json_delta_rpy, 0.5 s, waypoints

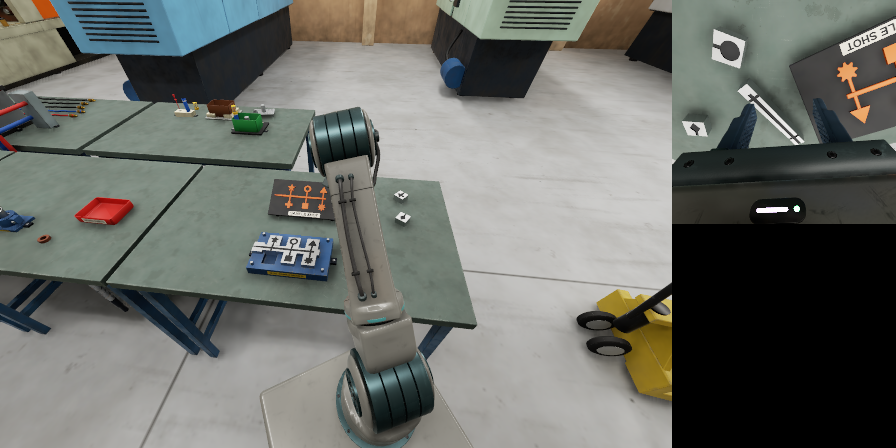R 641 -197 139, 10 -12 -99, 78 63 0, 64. Base. Camera -2 118 735, 64 -28 -72, -40 -92 0

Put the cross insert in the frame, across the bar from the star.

{"arm": {"position": {"x": 13.9, "y": -202.0, "z": -6.6}, "rotation": {"roll": -5.3, "pitch": -4.2, "yaw": -14.7}, "grip": 0.61}}
